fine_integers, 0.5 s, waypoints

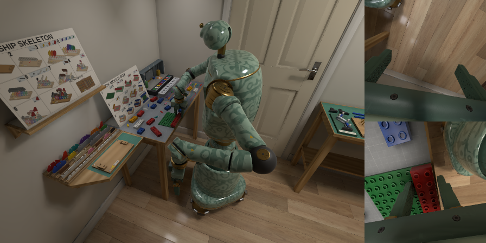R 331 -115 25, 1 0 -100, -99 17 -1, 41. L 215 470 84, 0 0 -100, 0 100 0, 110. Base. Camera 121 941 792, 14 -78 -61, -98 -18 0
33146,-11525,2470,-20246,23961,-78,4058,21541,46961,8360,-16,-31392,73,11000,0,0,0

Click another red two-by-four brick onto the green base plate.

36927,-11273,6442,-20203,24062,-31,4558,21507,46974,8420,2,-31414,-18,11000,18,4,2
